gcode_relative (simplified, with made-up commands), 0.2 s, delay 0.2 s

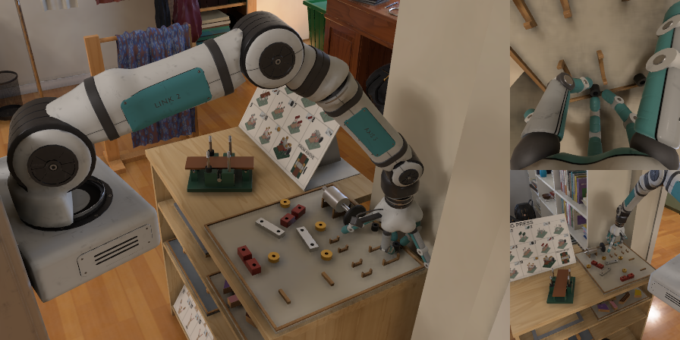R 709 -208 27, 20 4 -98, 96 19 21, 24, tips 0 -20 147, 113 -37 129, 12 16 147, -12 16 147, -110 -36 132. Base. Camera -127 -704 842, 53 64 -55, 77 -64 -1

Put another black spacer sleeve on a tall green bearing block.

G91 G1 X-3.0 Y0.6 Z0.2 A0.0 B1.2 C0.0 S24.6
